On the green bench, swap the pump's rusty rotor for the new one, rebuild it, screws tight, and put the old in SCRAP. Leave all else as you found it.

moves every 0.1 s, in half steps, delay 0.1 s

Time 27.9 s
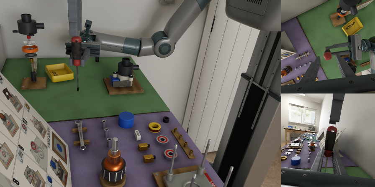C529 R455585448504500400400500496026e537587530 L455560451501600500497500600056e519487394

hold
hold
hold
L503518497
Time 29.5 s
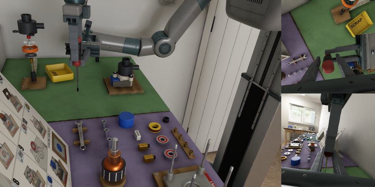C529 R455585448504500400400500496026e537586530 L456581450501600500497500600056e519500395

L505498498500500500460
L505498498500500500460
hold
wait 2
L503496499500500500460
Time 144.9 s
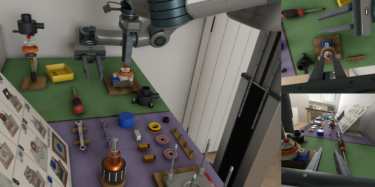C529 R468609472528534410404500471040e533581550 L497596486500600500471500596027e522524405

L503530499
L503526499
L503518499
hold
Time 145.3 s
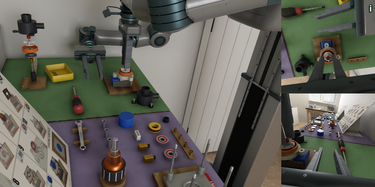C529 R468609472528534410404500471040e533581550 L497600486500600500471500596027e523526406

hold
hold
L503498499500500500472
hold
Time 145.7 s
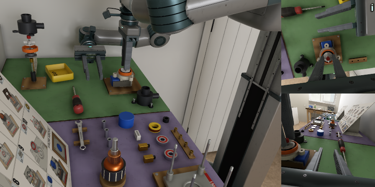C529 R468609472528534410404500471040e533581550 L497601486500600500471500596027e523527406

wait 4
L503492499
L503486499
L503480499
L503476499
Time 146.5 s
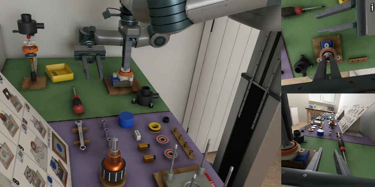C529 R467609472528534410404500471040e533581550 L497601486500600500471500596012e523527406

L503470499
L503470497
L498476488
L491474475e496480479
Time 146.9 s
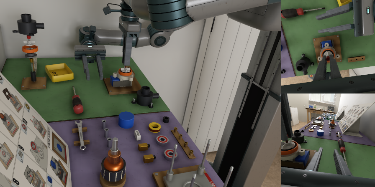C529 R468609472528534410404500471040e533581550 L497597486500600500471500596012e522525405

L479486448e501484457
L470504422e508494440
L462536404e516510431
L458564398
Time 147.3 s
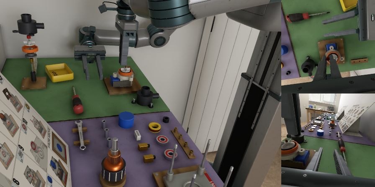C529 R467609472528534410404500471040e533581550 L493596478500600500471500596012e522522400

L459586401
L459596407
L467596419
L472590432
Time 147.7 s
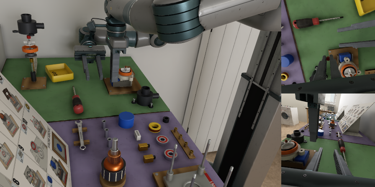C529 R468609472528534410404500471040e533581550 L486609463501600500471500596012e526527391

L483572454
L491554470
L497536486
L500524494
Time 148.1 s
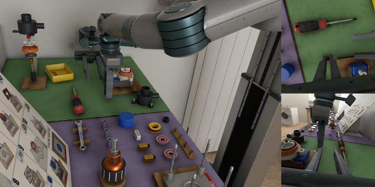C529 R468609472528534410404500471040e533581551 L482620456500600500471500596012e529534387

hold
L503506499502500501516
hold
hold
